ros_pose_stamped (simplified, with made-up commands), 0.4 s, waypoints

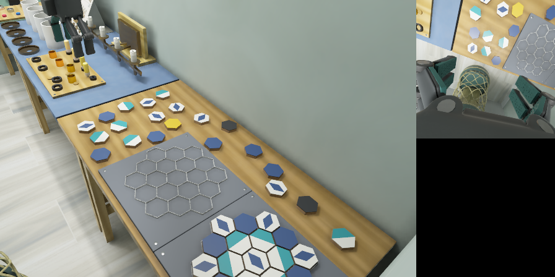R 635 -17 1133, 0 0 -100, 0 -100 0, 112. Base. Camera 353 -825 1488, 55 54 -64, 73 -68 6
pose: {position: {x: 0.6355, y: -0.0173, z: 1.1325}, orientation: {x: -1.000, y: 0.000, z: 0.000, w: 0.000}}
gripper: {position: 0.1119}
base: {forward: 0.0000, left: 0.0000, turn_left: 0.000}

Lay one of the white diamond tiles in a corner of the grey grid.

pose: {position: {x: 0.6455, y: -0.0133, z: 1.1305}, orientation: {x: -1.000, y: 0.017, z: 0.000, w: 0.001}}
gripper: {position: 0.0698}
